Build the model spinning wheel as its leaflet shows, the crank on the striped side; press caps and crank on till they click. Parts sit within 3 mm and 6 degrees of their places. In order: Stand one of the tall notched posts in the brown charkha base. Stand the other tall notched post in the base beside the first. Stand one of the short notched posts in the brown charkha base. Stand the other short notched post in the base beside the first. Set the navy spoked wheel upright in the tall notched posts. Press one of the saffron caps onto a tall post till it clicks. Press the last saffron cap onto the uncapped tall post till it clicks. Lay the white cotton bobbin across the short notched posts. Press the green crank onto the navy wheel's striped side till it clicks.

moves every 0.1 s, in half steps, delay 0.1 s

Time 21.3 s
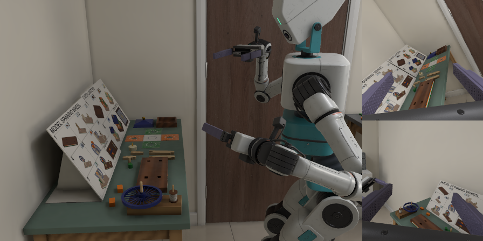C518 R547537580431507428428502569128e608596667 L531583486460507591584542534128e625609442

hold
B501500495
B505500482
B511500465
L497500503 B515499450
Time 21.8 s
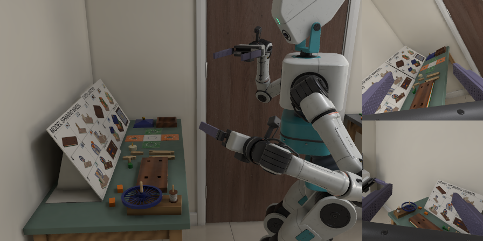C518 R547537585427507432432502573128e612596669 L526583492465507593586542530128e617609444

R499500504 B518499440
B519499435
B519499436
B517499441
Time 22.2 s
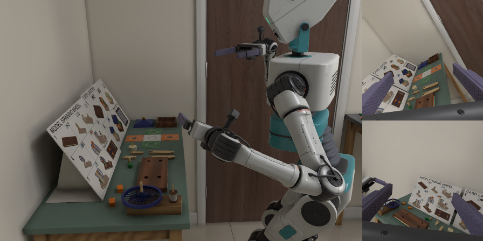C518 R548537605416507447447502585128e629596674 L510583517483507598590541512128e590609452

B514499452
B510500466
R499500498 B505500484
R499500496 L501500496
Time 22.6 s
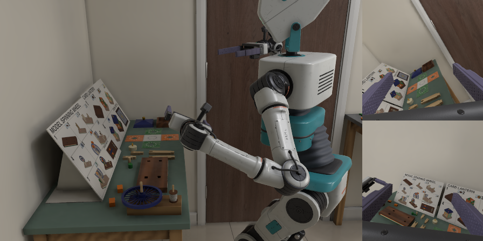C518 R550537616410507456456502590128e637596675 L503583532494507600591541503128e577609458

hold
hold
hold
L490496508507498496500
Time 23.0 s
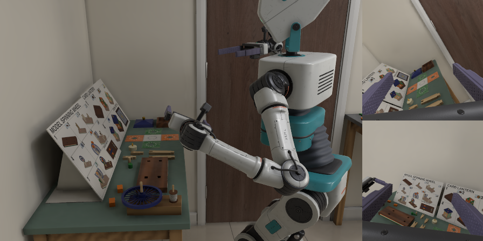C518 R550537615410507456456502590128e638596675 L503583532494507600591542503128e576609458

L477490519518494492500
L459484533531488483500
L446478544541484475495
L430474557551482467500
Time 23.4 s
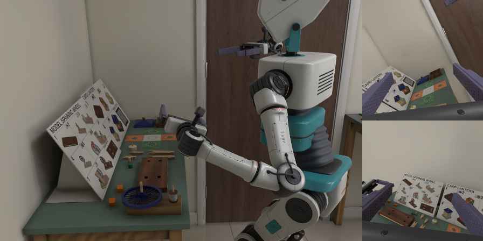C518 R550537615410507456456502590128e638596675 L495580539486486598594528518128e575615465

L420474567557480461476
L416476574557480454500
L415482578554480448476
L418492583549478444500
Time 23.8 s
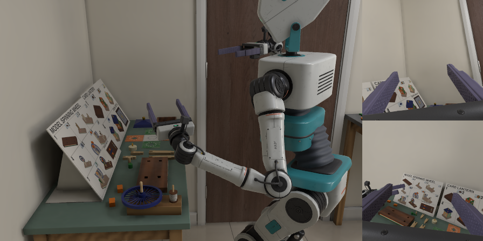C518 R550537615410507456456502590128e638596675 L479575552466459585594491533093e573624478

L421502585541478444481e485524554
L434514584528478445500e465506518
L447524582519482447486
L461532573508486451500e393456434
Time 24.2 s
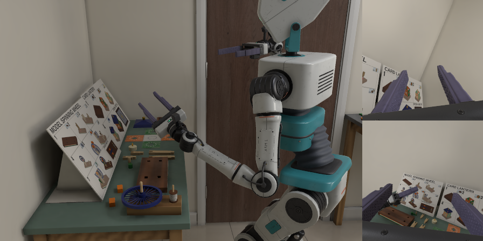C518 R550537615410507456456502590128e638596675 L464577571437458565575445537053e568630490

L475550568493494453500e367432422
L483570568482500450488e362420441
L494584566468506447500e355400460
L504600559456512444492
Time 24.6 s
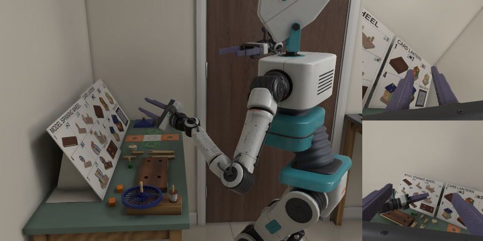C518 R550537615410507456456502590128e638596675 L458588587424487564549424543038e543619478

L509610539446512443500
L514608520441510446500
L519602499439508448500e429442538
L523596483439508448500e446468552
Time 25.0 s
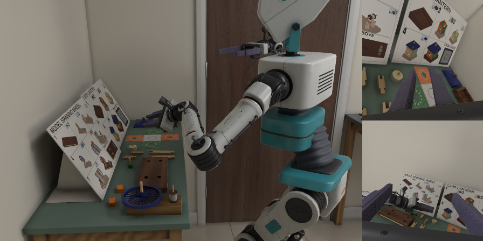C518 R550537615410507456456502590128e638596675 L460611594434543562523433571030e517597478

L528586472441506448500
L531576460441504446500
L535564449444504443500
L541550444448502444500
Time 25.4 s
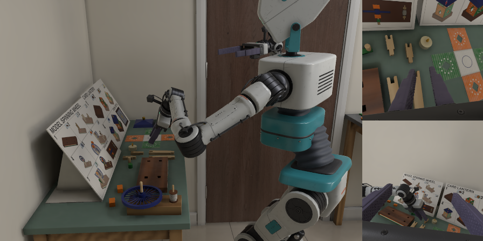C518 R550537615410507456456502590128e637596675 L466629587463586534506465594030e507592491

L540534448455498448500
L534522455464498454500
L525514465476498465500e487486534
L518508478485498478500e490482516
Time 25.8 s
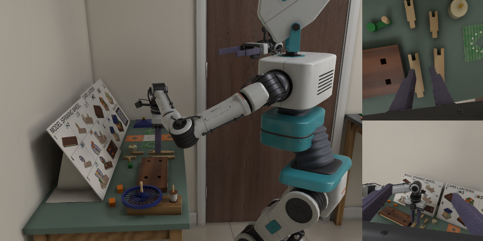C518 R550537615410507456456502590128e637596675 L474636576498600506498494600030e502589504

L509502488492498490500e494486507
hold
hold
hold
hold
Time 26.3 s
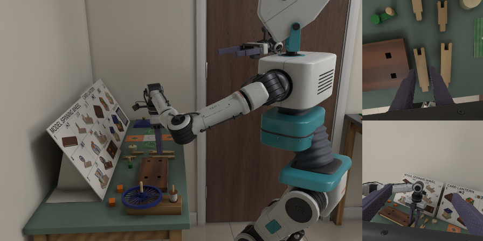C518 R550537615410507456456502590128e638596675 L475637574505600500497500600030e500587506

L500506500
L502514499e497496495
L502522499e496490491
L502524499500500500500
L502524499
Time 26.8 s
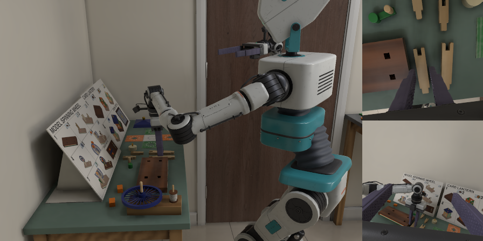C518 R550537615410507456456502590128e638596675 L476639573505600500497500600030e500586505

L502524499
L500516500
L500510502
hold
